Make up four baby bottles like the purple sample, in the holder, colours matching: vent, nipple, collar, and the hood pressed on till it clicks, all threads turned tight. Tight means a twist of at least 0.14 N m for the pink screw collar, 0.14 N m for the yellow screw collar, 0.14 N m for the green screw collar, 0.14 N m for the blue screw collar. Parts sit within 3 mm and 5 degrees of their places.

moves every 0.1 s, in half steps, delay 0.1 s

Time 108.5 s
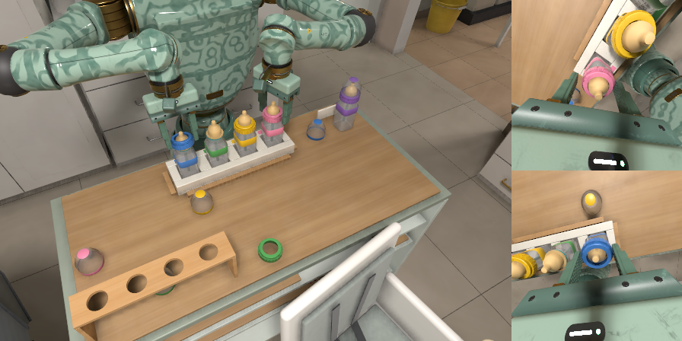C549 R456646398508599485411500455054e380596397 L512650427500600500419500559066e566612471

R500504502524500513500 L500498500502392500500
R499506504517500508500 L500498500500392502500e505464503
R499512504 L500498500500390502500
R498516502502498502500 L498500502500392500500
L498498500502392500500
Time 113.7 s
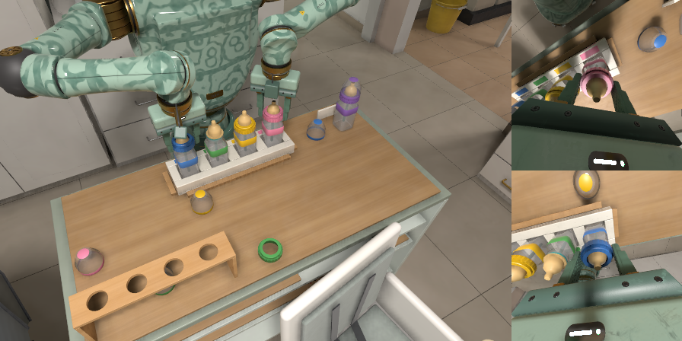C549 R456648398493599514411500454054e388596395 L511650427500600500594500466054e564579474

R500508502502500502500 L502500502498608498500
R500508500 L500500500498610498500
L500500500498608498500
L500500500500608498500
L500500500500608498500
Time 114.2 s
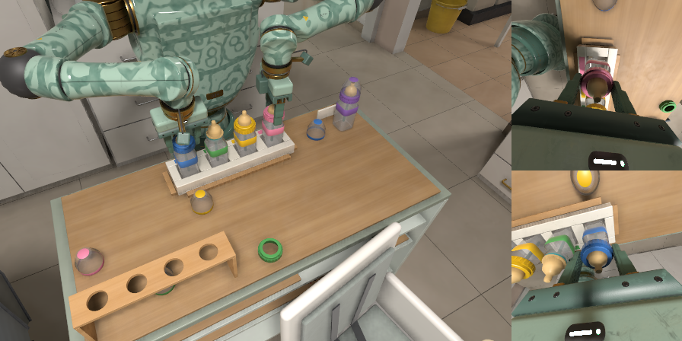C549 R456649398490598518411500454054e389596395 L512651427500600500519500402054e567591473

L500500500498608498500
L500500500498610500500
L500500500500608500500
L500500500500608498500
L500500502498608498500e495546495
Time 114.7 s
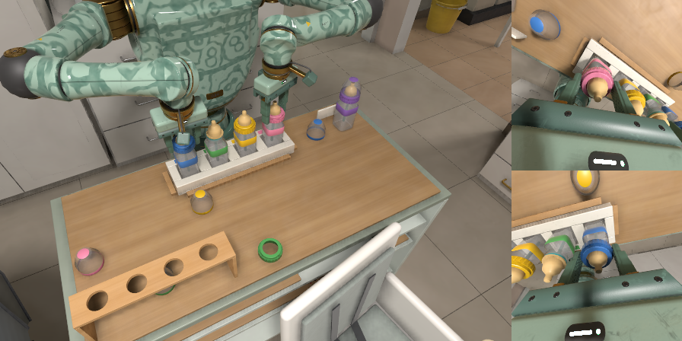C549 R456649398490598518411500454054e389596395 L512651427499600500426499433054e568601472

L500500502498608498500
L502502500500610498500
L502502500500608498500
L502500502500608498500
L502500502499608496500
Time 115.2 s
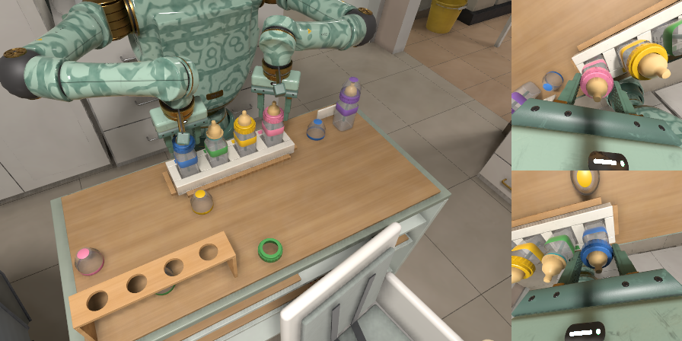C549 R456649398491598518411500454054e389596395 L511651427499600500404499529054e566613471

L500500500497608496500e492520497
L500500498498608498500e496512499
L502500500498610498500
L502500500498604498500
L500500500500578498500
